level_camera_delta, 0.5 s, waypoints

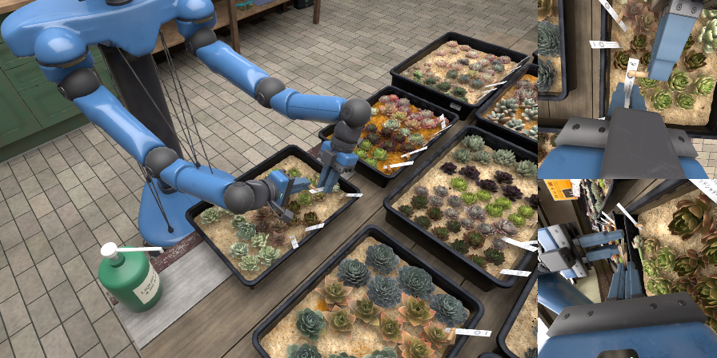R 76 698 609, 76 39 53, -28 92 -27, 4. L 137 705 602, -29 91 -30, -57 9 82, 14. Camera 839, -2 74 67, 100 3 0

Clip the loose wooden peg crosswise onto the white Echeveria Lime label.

R494500508500503500496 L501499499500500500498
